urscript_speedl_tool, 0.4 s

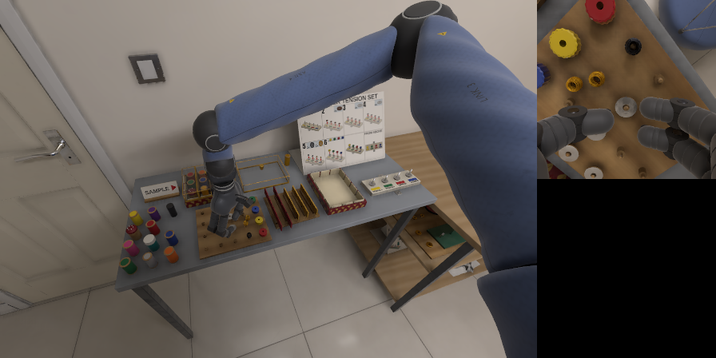R -124 615 432, -1 100 0, -46 0 -89, 23, tips 0 -24 159, 15 22 161, -15 22 161. Base. Head 4 43. Camera 658, 0 69 73, 100 0 0

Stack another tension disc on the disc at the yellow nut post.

speedl(in_tool([0.002, -0.002, 0.054, 0.00, 0.00, 0.00]), a=5)
rq_move(217)
set_thumb([0.000, 0.000, 0.000])
set_index([0.000, 0.000, 0.000])
set_middle([0.000, 0.000, 0.000])
set_base([0.000, 0.000, 0.000])
set_head([0.00, 0.00])
